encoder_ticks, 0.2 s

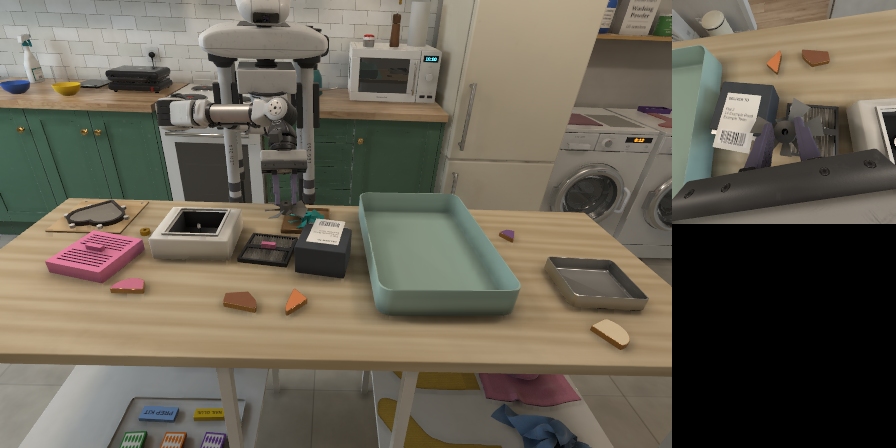R joints 56 102 -77 115 -107 79 -117, 799 25 141, 61 -1 -79, -1 -100 1, 29. Torso joints 553. Base. Camera 1659 -14 567, -85 16 -50, 17 98 3
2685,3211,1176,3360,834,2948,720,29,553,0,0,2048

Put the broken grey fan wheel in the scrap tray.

2599,3225,1156,3321,823,2946,746,0,553,0,0,2048
